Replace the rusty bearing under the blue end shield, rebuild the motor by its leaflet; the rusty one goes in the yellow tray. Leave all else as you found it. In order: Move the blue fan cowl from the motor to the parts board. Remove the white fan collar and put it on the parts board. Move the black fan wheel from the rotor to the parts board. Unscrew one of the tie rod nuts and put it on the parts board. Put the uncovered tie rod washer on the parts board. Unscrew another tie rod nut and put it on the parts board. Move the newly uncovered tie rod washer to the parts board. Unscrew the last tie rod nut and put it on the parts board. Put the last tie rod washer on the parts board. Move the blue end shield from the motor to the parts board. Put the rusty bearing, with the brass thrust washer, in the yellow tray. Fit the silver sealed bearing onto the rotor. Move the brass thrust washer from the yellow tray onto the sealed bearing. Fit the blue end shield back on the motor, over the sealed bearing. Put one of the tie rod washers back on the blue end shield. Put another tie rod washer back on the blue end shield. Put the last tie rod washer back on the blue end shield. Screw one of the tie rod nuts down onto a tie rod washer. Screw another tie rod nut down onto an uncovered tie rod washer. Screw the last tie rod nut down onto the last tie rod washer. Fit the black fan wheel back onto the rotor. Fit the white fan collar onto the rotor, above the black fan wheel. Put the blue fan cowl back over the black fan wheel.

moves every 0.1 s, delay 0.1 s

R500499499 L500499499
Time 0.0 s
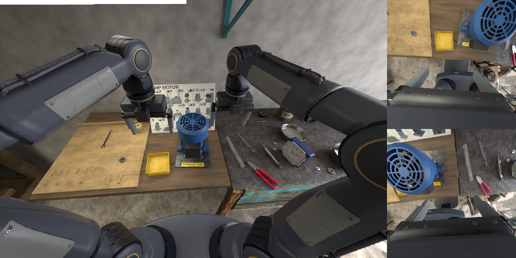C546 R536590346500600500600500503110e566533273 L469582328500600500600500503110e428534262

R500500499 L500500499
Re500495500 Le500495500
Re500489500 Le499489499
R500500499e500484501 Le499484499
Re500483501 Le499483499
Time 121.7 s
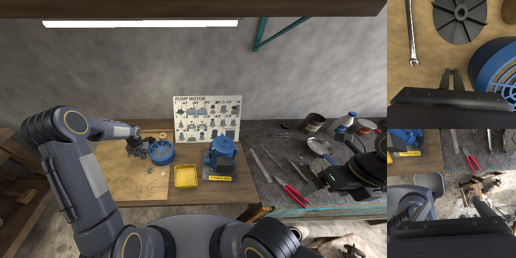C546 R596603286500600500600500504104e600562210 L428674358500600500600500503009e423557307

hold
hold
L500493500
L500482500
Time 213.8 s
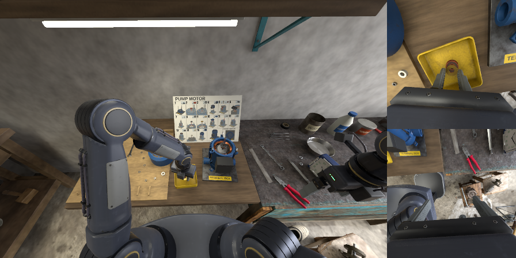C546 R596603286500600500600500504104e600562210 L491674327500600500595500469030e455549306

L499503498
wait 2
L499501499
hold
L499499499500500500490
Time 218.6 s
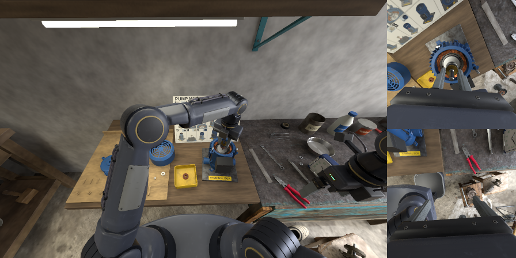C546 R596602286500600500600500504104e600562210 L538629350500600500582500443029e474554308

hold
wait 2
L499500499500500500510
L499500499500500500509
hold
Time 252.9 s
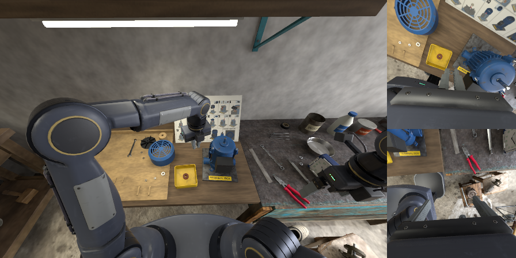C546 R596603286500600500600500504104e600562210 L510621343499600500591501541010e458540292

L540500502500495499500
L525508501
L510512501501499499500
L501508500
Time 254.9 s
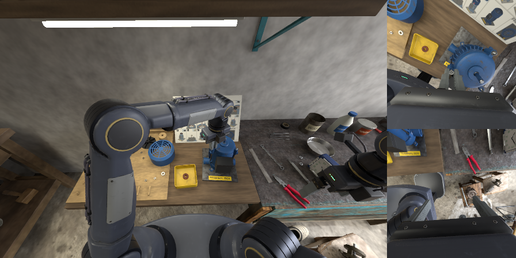C546 R596603286500600500600500504104e600562210 L525626344500600500589500546010e467543296

hold
hold
L499503499
L499507499
hold
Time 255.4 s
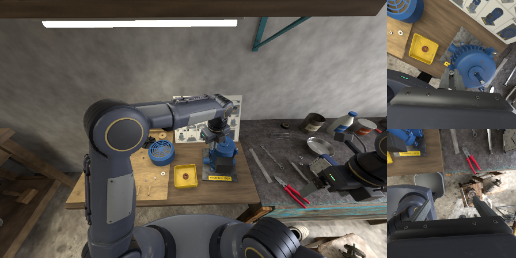C546 R596603286500600500600500504104e600562210 L525627344500600500589500546010e467544296

L499502499
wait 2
L499499499500500500510
L499499499500500500508
hold
L499500499
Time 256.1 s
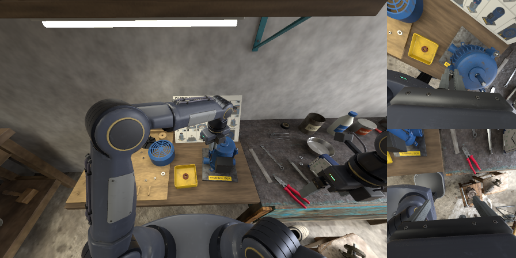C546 R596603286500600500600500504104e600562210 L525627344500600500589500546020e467544297

hold
hold
L499494499
L499484499
L489480501500501500503
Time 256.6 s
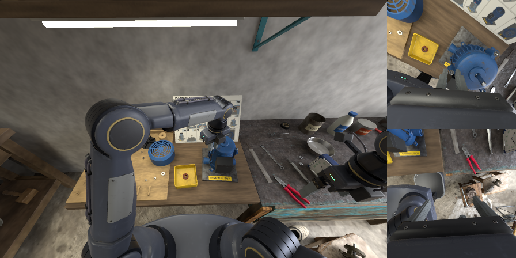C546 R596603286500600500600500504104e600562210 L525626344500600500589500546018e467543296

L472484506500503500500
L456493510500505500500
L449502512500506500500
L449511511500506500500
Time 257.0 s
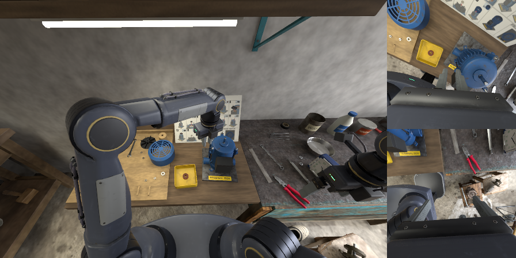C546 R596603286500600500600500504104e600562210 L512621347500600500591500542021e457541294

L449516512500506500500
L451518511500506500500
L451519511500506500500
L451519511500506500500
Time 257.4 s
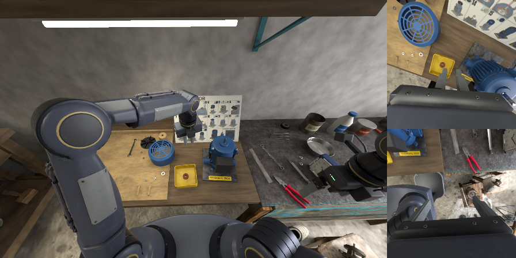C546 R596603286500600500600500504104e600562210 L492628351500600500594500534021e447541294

L450520512500506500500
L451520511500506500500
L451519511501506501500
L450519511501506501500
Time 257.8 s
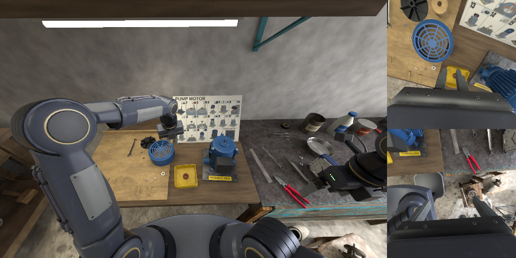C546 R596603286500600500600500504104e600562210 L472637356500600500597500525021e438542295

L450520511500506500500
L451520511500506500500
L451520512500506500500
L451519511500506500500
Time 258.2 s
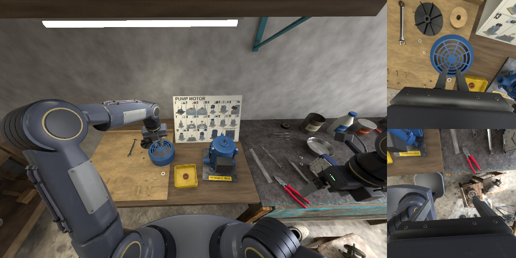C546 R596603286500600500600500504104e600562210 L452645361500600500599500516021e431546298

L450520511500506500500
L451521511501506500500e478516510
L453522511501506500500
L461526509501505500500
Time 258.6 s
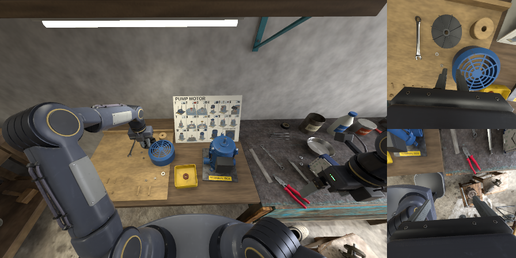C546 R596602286500600500600500504104e600562210 L431654366500600500600500508021e422552302

L474530506500503501500
L486530502
L495524500
L499514499501500500500
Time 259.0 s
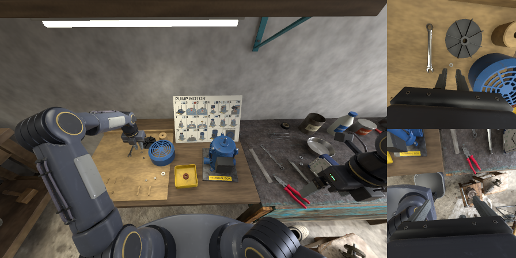C546 R596602286500600500600500504104e601562210 L422666368500600499600500504021e419559308

L500505499
hold
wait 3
L501499499
hold
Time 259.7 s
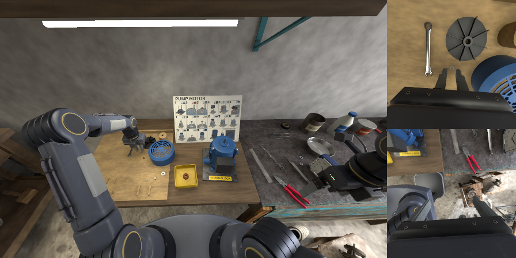C546 R596602286500600500600500504104e600562210 L422668368500600500600500504021e419559308

hold
hold
L500508499
L501516499
L501517499
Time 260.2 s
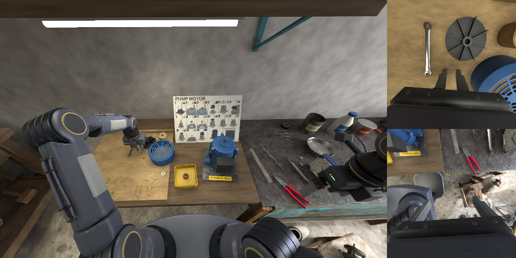C546 R596602286500600500600500504104e600562210 L422670369500600500600500504021e419561310

L500511499
L499505499
hold
hold
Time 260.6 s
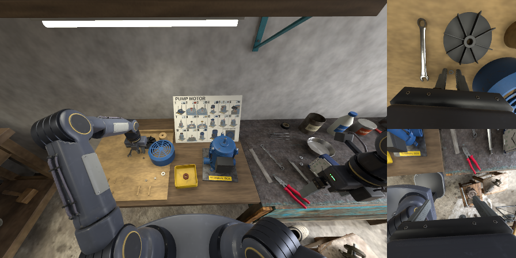C546 R596602286500600500600500504104e600562210 L422674369500600500600500504021e419563311

L500501499500500500495
hold
hold
L499501499500500500495
hold
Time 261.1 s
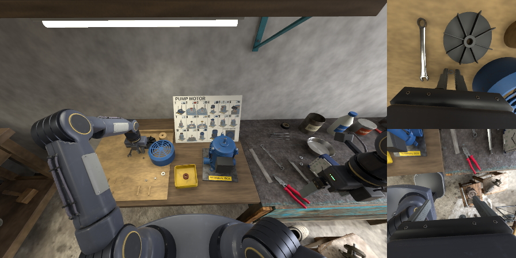C546 R596602286500600500600500504104e600562210 L422674369500600500600500504011e419563311

L499501499500500500497
hold
L499501499500500500497
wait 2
L499491499500500500495
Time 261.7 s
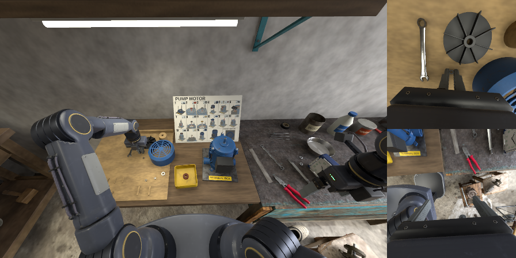C546 R596602286500600500600500504104e600562210 L422674369500600500600500504011e419563311

L500479499
L501463500
L504453499500501500500
L516451496500503500500
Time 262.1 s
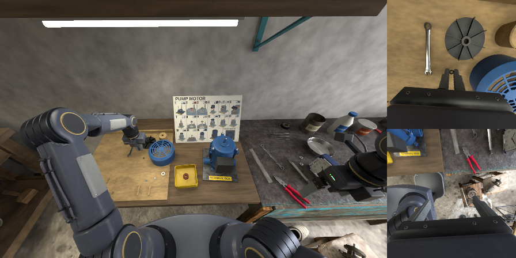C546 R596602286500600500600500504104e601562210 L423661369500600500600500503010e420556305

L530458493500504500500
L541469490499505500500
L548476489499506500500
L551481488500507500500
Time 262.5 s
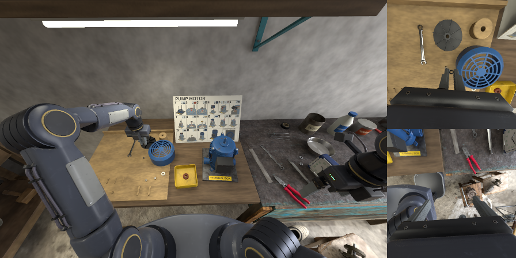C546 R596602286500600500600500504104e600562210 L435648366500600500600500498010e424550300

L552481488500507500500
L551482489500507500500
L552481489500507499500
L552481488500507499500
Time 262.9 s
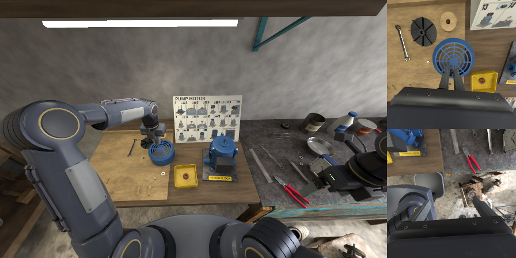C546 R596602286500600500600500504104e600562210 L460640361500600500599501486010e433545297

L552481488500507500500
L551481488500507500500
L550481489500507500500
L550482489500507499500
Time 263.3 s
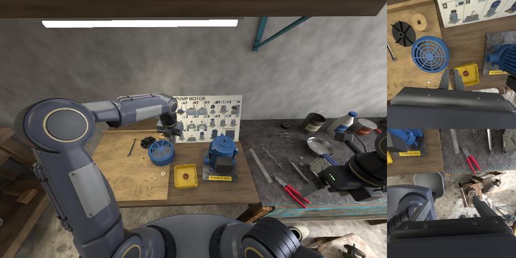C546 R596602286500600500600500504104e600562210 L481632357499600500597501476010e441543297

L551482488500507499500e519501506
L551481488500507500500
L550481489500507500500
L551481489500507500500
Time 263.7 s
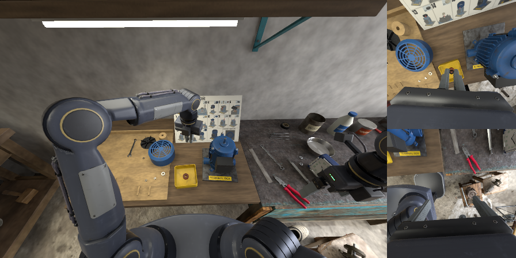C546 R596603286500600500600500504104e600562210 L503624352499600500594501467010e450544299

L551481488500507499500
L550482488500506500500
L550482488500506500500
L551483488500507500500
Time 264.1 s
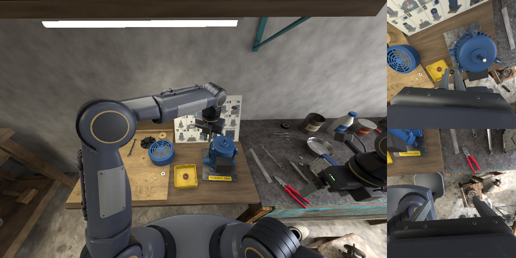C546 R596603286500600500600500504104e600562210 L524617348499600500591501458010e463546301

L551484488500507499500
L552490488500507499500
L550498489500507499500
L539514491500505500500
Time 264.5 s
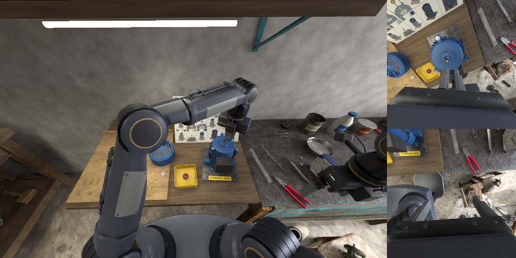C546 R596603286500600500600500504104e600562210 L546613344500600500586500449010e479552303

L524526494500503500500
L510526497
L502519499
L498510499
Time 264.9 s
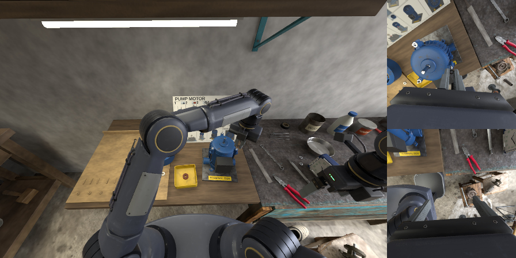C546 R596603286500600500600500504104e600562210 L552623342500600500585500447010e485556304

L498503499
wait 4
L498499499
hold
hold
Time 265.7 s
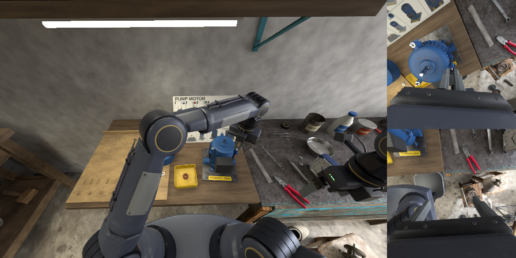C546 R596603286500600500600500504104e600562210 L552624342500600500585500447010e484556304

hold
L499502499
L499504499501501500500
L499505499
L499504499
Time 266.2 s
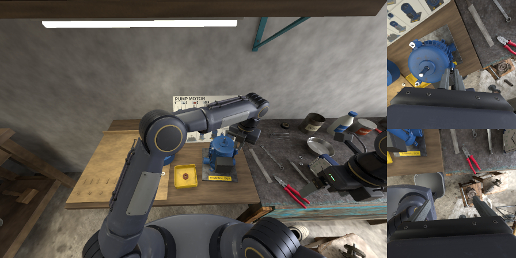C546 R596603286500600500600500504104e600562210 L552625342500600500584500446010e484556304

hold
hold
hold
L499503499
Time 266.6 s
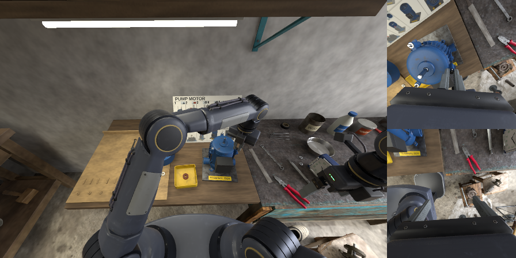C546 R596603286500600500600500504104e600562210 L552626342500600500584501446010e484556304

L499506499
L499505499
hold
hold
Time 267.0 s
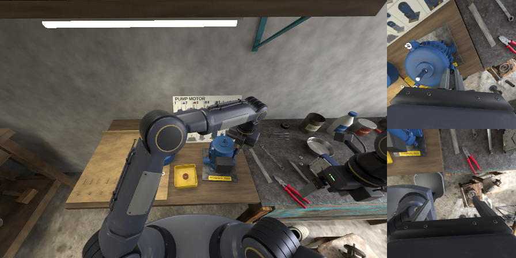C546 R596603286500600500600500504104e600562210 L552628342500600500584501446010e484556305

L499500499500500500510
L499500499500500500508
hold
hold
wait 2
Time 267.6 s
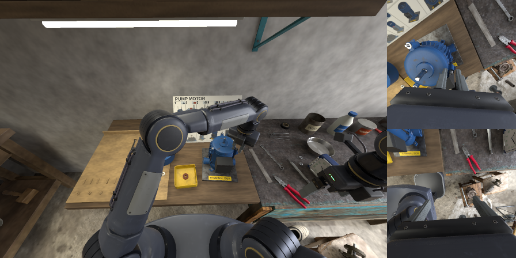C546 R596603286500600500600500504104e600562210 L552628342500600500584501446018e484556305

L499494499
L499484499
L493474498500499499503
L482469497500497499500
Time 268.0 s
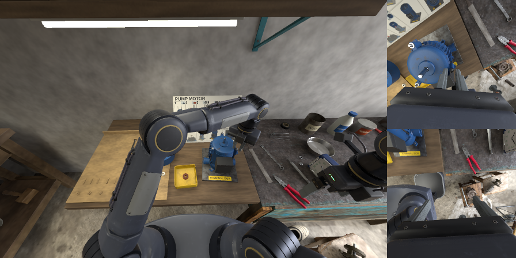C546 R596603286500600500600500504104e600562210 L551622342500600500584500446018e483555303

L467474495500495500500
L455487493500494500500e461479492
L448498492500492500500
L445505492500492500500
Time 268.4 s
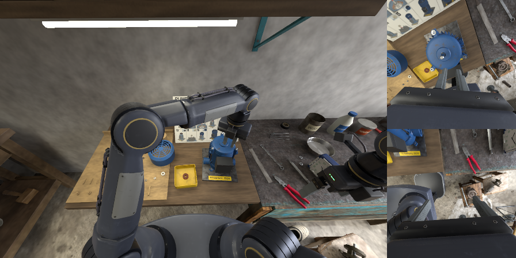C546 R596602286500600500600500504104e600562210 L535616340500600501589500454021e468546299

L446510491500492500500
L447516491499492500500
L450521492499492500500
L452526493500491501500
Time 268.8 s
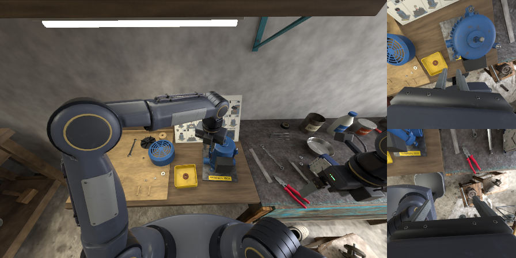C546 R596602286500600500600500504104e600562210 L514622337501600500594500465021e452540293

L455528493500492501500
L454529493500492500500
L454529494500492500500
L454530493500492500500
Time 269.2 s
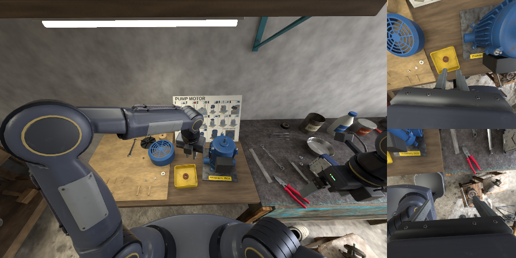C546 R596602286500600500600500504104e600562210 L495635334500600500597500476021e443538289

L456529493500492500500
L455530493500492500500
L454530493500492500500
L454530493500492500500
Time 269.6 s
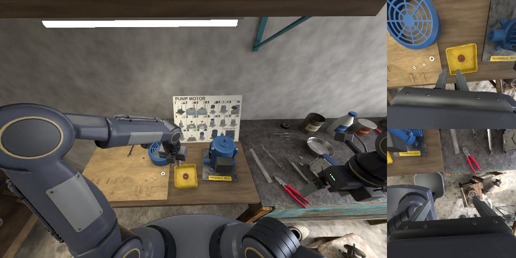C546 R596602286500600500600500504104e600562210 L477647331500600500599500487021e437538286

L454530493500492501500
L455530493500492500500
L459528494500493500500
L463526494500494500500
